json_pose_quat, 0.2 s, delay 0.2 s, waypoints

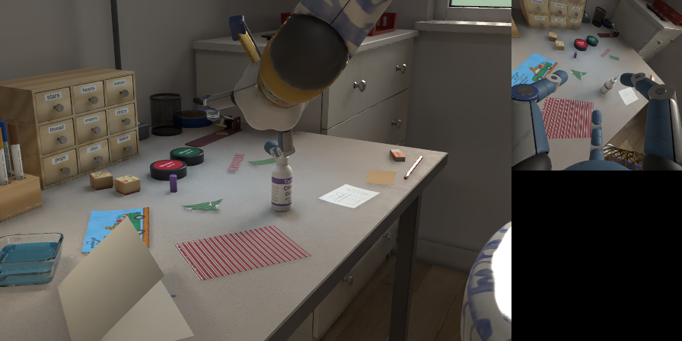R 11 -439 203, -64 -62 -45, -66 75 -9, 84, tips 0 -56 147, 41 24 147, -41 24 147. Camera 669 -45 379, -82 -49 -32, -51 86 0
{"arm": {"position": [0.011, -0.439, 0.203], "rotation": [0.477, 0.279, -0.803, 0.223], "gripper": 0.084, "thumb": [0.000, -0.056, 0.147], "index": [0.041, 0.024, 0.147], "middle": [-0.041, 0.024, 0.147]}}

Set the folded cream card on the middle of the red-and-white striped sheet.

{"arm": {"position": [0.082, -0.420, 0.173], "rotation": [0.341, 0.313, -0.840, 0.282], "gripper": 0.056, "thumb": [0.000, -0.040, 0.147], "index": [0.031, 0.018, 0.147], "middle": [-0.029, 0.017, 0.147]}}
